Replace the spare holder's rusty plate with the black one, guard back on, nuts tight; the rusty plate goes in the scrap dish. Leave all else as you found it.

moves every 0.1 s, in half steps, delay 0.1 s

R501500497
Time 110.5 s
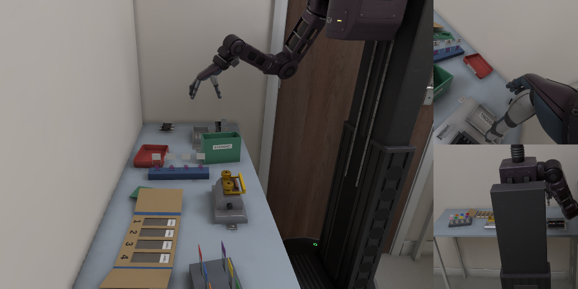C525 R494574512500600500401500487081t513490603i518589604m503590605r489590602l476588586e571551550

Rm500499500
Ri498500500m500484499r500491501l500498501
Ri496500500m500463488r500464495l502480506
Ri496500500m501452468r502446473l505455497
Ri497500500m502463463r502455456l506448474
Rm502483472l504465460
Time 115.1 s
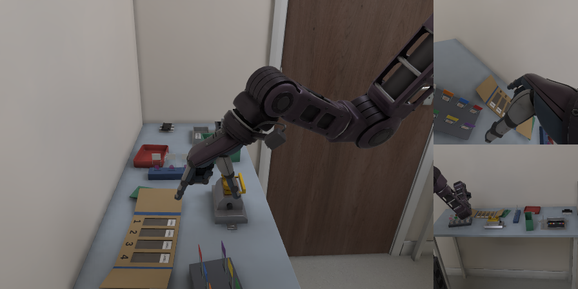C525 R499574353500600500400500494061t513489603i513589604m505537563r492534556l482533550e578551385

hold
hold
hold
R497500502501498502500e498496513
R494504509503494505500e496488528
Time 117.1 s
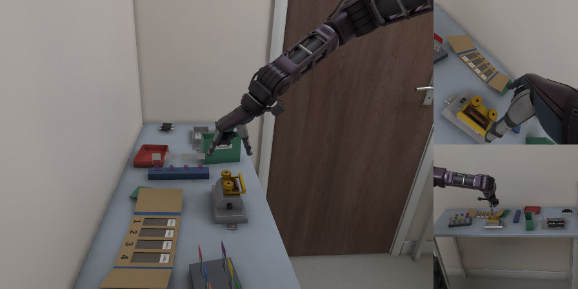C525 R512581413500600500400500491061t513489603i513589604m505537563r492534556l482533550e587501434

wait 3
R501500497
hold
R502498499
hold
Re503504501
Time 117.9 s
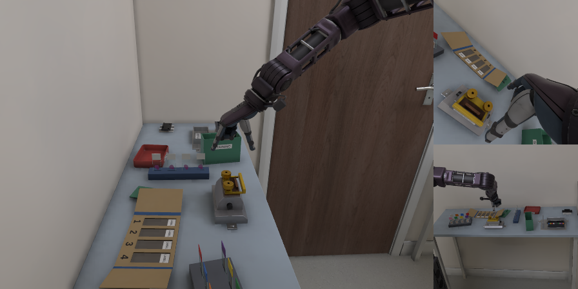C525 R514580416500600500400500493061t513489603i513589604m505537563r492534556l482533550e588497435

Re504506502
R501500497500502500500e504506502
Re505506504
Re505506504
R501498497e506508506
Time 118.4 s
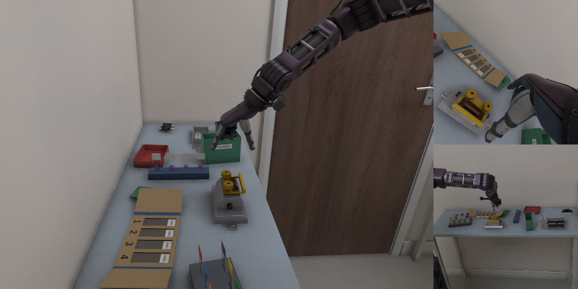C525 R513580416500600500400500494061t513489603i513589604m505537563r492534556l482533550e589498435

Re508508505
Re509512504
Re509512504
Re509514504
R501498497e509514504
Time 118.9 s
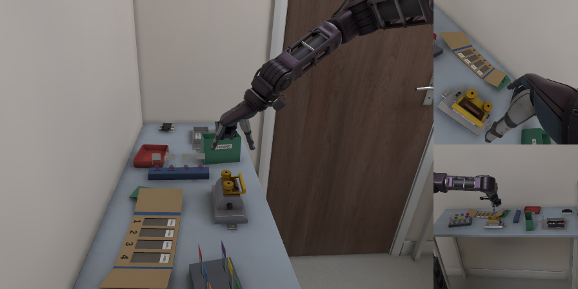C525 R513580416500600500400500494061t513489603i513589604m505537563r492534556l482533550e590500436

Re509514504
Re509516504
Re511520503
Re513522502
Re513524502
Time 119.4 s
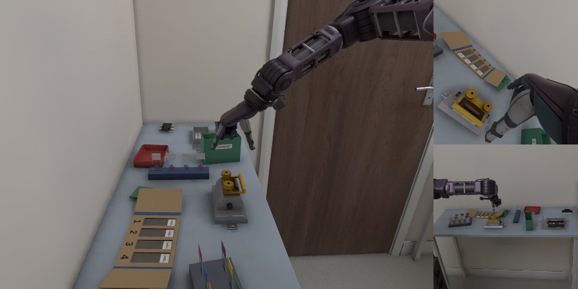C525 R513580416500600500400500494061t513489603i513589604m505537563r492534556l482533550e592504437

Re513524502
Re513524502
Re512524500
Re512526500
Re512530500
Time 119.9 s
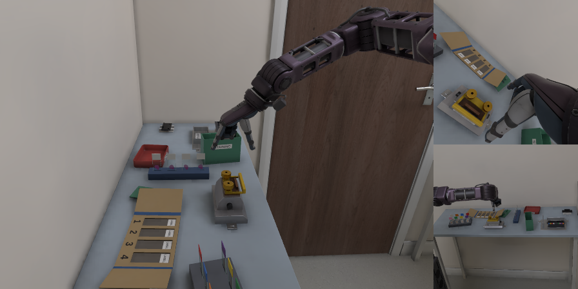C525 R513580416500600500400500494061t513489603i513589604m505537563r492534556l482533550e595510438

Re512530500
Re512530500
Re509530499
Re509532499
Re509532499
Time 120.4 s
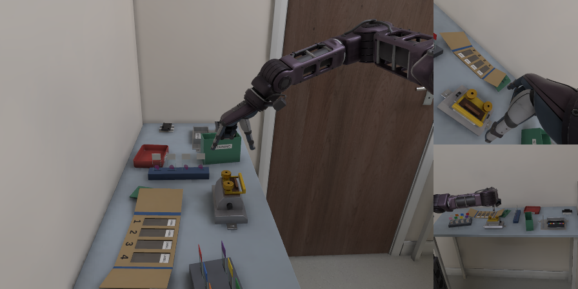C525 R513580416500600500400500494061t513489603i513589604m505537563r492534556l482533550e598518437

Re509532499
Re506534499
R501500497e506536499
Re506532499
Re504526500
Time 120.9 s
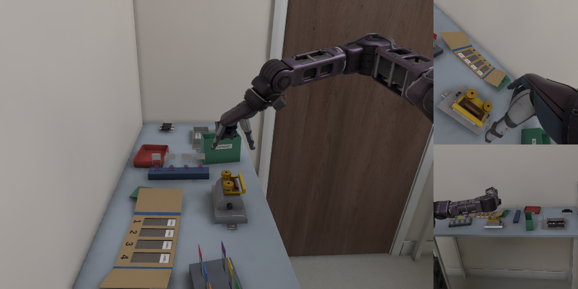C525 R513580416500600500400500494061t513489603i513589604m505537563r492534556l482533550e600526437

R499502498e503522501
Re500518500
Re500518500
hold
R501500497e502508499
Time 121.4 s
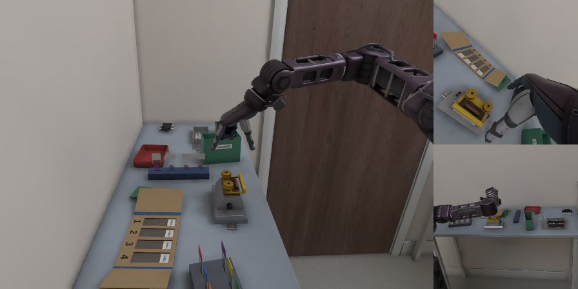C525 R513580416500600500400500494061t513489603i513589604m505537563r492534556l482533550e601531437

hold
hold
hold
hold
hold
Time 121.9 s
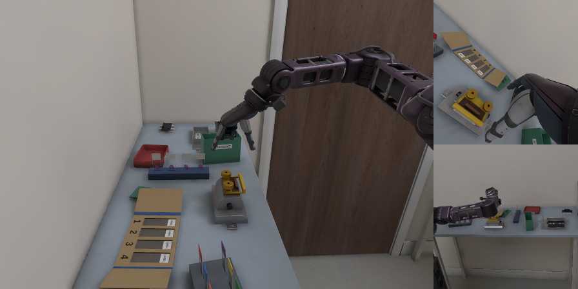C525 R514580416500600500400500494061t513489603i513589604m505537563r492534556l482533550e601532437

Re502488499
Re500470496
Re498444489
Re493424481
Re488410472
Re478406464
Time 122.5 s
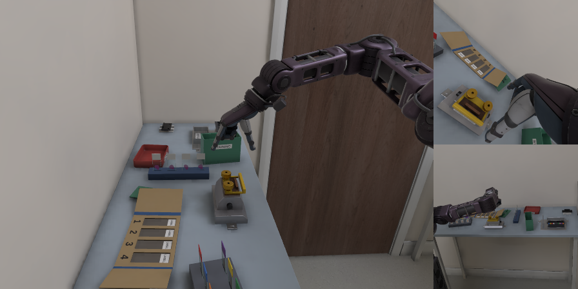C525 R514580416500600500400500494061t513489603i513589604m505537563r492534556l482533550e600523435

Re471408457
Re466416453
Re465428451
Re468444456
Re472460463
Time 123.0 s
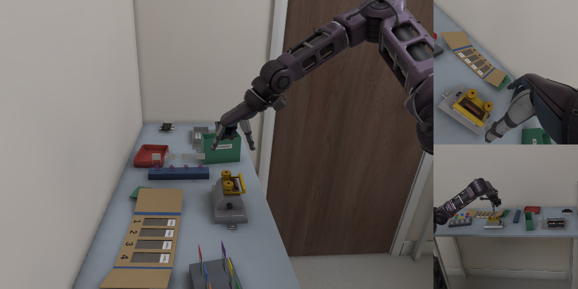C525 R513580416500600500400500494061t513489603i513589604m505537563r492534556l482533550e593501424

Re479472473
Re483480480
Re485484483
Re487488487
hold
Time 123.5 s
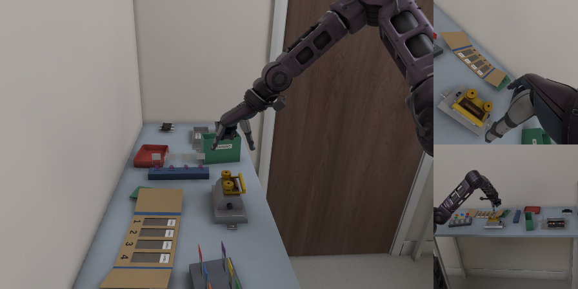C525 R513580416500600500400500494061t513489603i513589604m505537563r492534556l482533550e587493417

Re494496494
hold
hold
hold
hold
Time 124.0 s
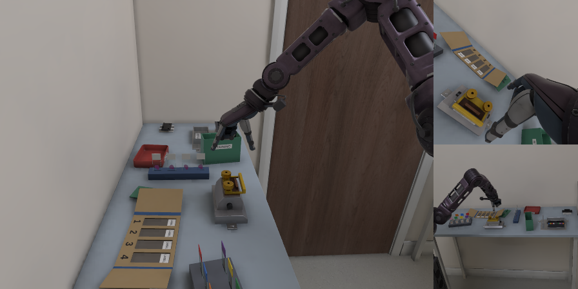C525 R513580416500600500400500494061t513489603i513589604m505537563r492534556l482533550e586492415

hold
Re509510511
hold
Re515518521
Re519522526
Re523530530
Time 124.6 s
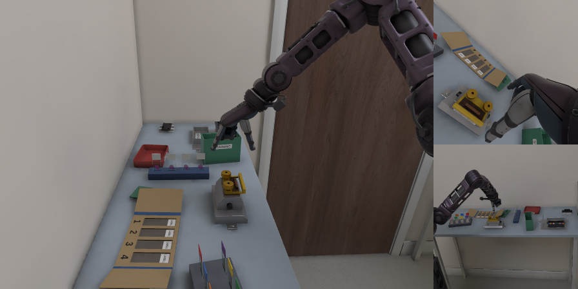C525 R513580416500600500400500493061t513489603i513589604m505537563r492534556l482533550e587493417

Re528536534
Re534550543
Re536566551
R499504498500514500500t500511501i500489501e523554537
R498510497502538499500t500512501e497518511
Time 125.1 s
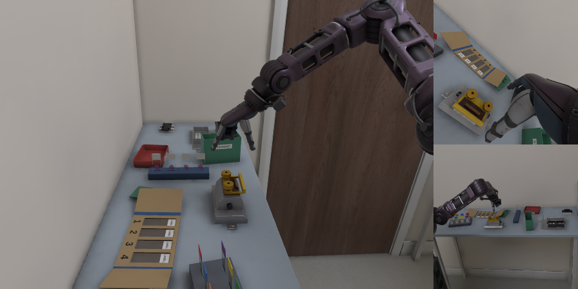C525 R513580416500600500400500494061t513490603i513589604m505537563r492534556l482533550e594503426

R497516495502558499500t500513501i500486501
R494516494500568500500t500512500i500487500
R492516495499570503500t500513500i500487500
R493516497501570502500t500512500i500489500
R495518496501570502500t500504500i500497500m500500499e447516495
